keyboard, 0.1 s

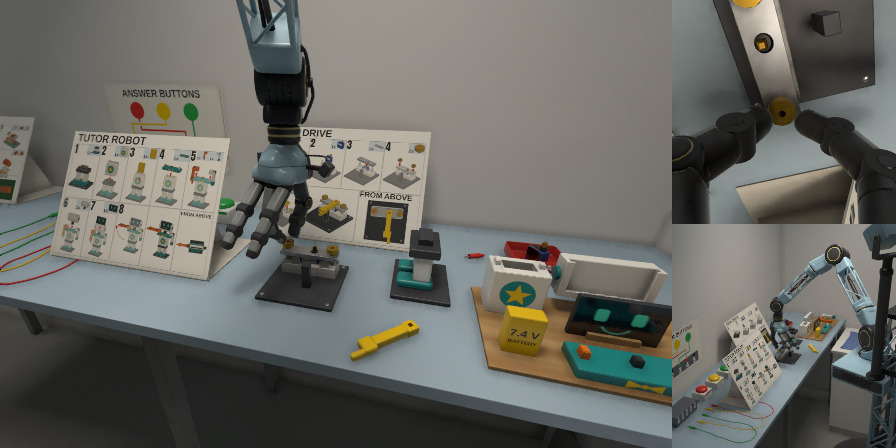R -98 271 575, -2 100 -4, -52 -5 -86, 17, tips 0 -21 176, 30 125 157, 0 19 178, -30 125 157. Base. Camera 369, 0 41 91, 100 0 0

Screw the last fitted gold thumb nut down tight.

> f4
